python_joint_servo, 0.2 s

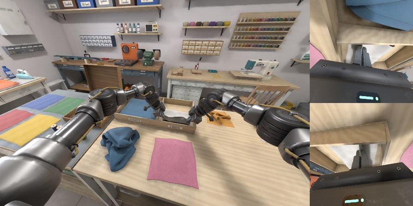R joints 88 14 -95 56 -59 7 42, 714 -88 921, 24 37 -90, -97 1 -26, 3. L joints 87 13 -93 54 -59 7 39, 716 90 921, 24 -38 -89, 97 0 26, 3. Torso joints 733. Base. Camera 136 20 1447, 80 19 -57, 23 -97 0
right.servo_j([1.528, 0.236, -1.654, 0.969, -1.022, 0.128, 0.732])
right.gripper.move(0.003)
left.servo_j([1.519, 0.234, -1.626, 0.942, -1.038, 0.130, 0.684])
left.gripper.move(0.003)
torso.move(0.733)
base.move(0.000, 0.000, 0.000)

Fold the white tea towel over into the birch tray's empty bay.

right.servo_j([1.521, 0.259, -1.645, 1.017, -1.007, 0.101, 0.736])
right.gripper.move(0.000)
left.servo_j([1.510, 0.255, -1.618, 0.996, -1.027, 0.092, 0.700])
left.gripper.move(0.000)
